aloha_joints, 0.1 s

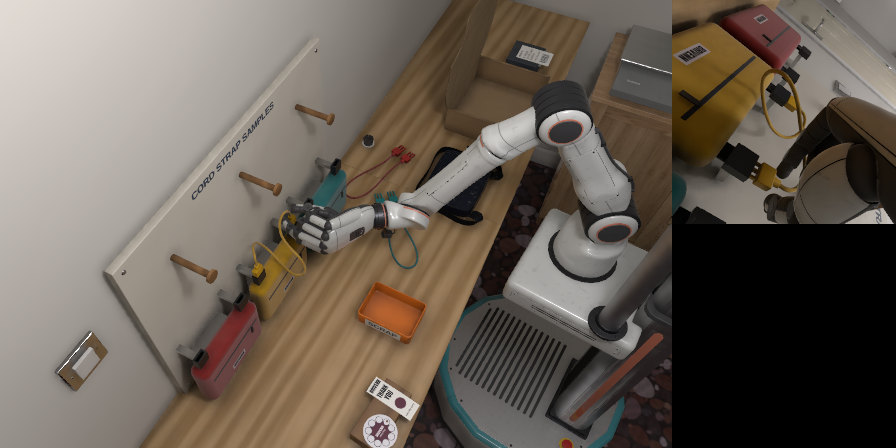R joints -31 28 121 4 -70 -63, 681 397 253, 99 13 1, -13 99 -1, 10, tips 21 45 176, 22 89 178, 9 62 104, -14 57 93, -30 56 84. Torso joints 541. Camera 114 1022 1368, 34 -48 -81, -82 -57 0
[-0.542, 0.480, 2.110, 0.070, -1.224, -1.105, 0.07, 0.021, 0.045, 0.176, 0.022, 0.089, 0.178, 0.009, 0.062, 0.104, -0.014, 0.057, 0.093, -0.030, 0.056, 0.084, 0.541]

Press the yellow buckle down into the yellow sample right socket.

[-0.541, 0.474, 2.108, 0.062, -1.214, -1.102, 0.04, 0.021, 0.047, 0.177, 0.022, 0.084, 0.178, 0.009, 0.062, 0.105, -0.014, 0.057, 0.094, -0.030, 0.056, 0.085, 0.541]
